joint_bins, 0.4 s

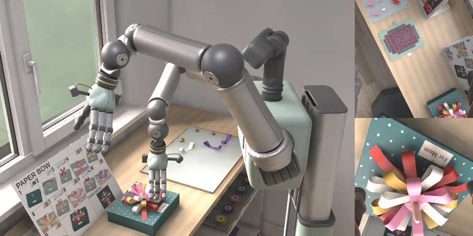R joints 101 44 -114 126 -68 -5 75, 426 -176 126, 5 7 -100, -9 99 6, 124, tips 0 -70 147, 23 99 132, 0 72 147, -23 102 129. L joints 155 14 -132 86 -79 37 -94, 589 197 550, 37 23 -90, 52 -85 0, 126, tips 0 76 145, 23 -74 147, 0 -74 147, -23 -74 147. Torso joints 729. Base. Camera 339 1317 1167, 0 -89 -45, -100 0 -1

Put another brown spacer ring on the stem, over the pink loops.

130 132 128 129 127 130 125 249 128 132 128 128 127 129 128 123 128 128 128 128 128 128 128 128 128 128 128 255 128 128 128 128 128 128 128 128 128 128 128 128 128 128 128 128
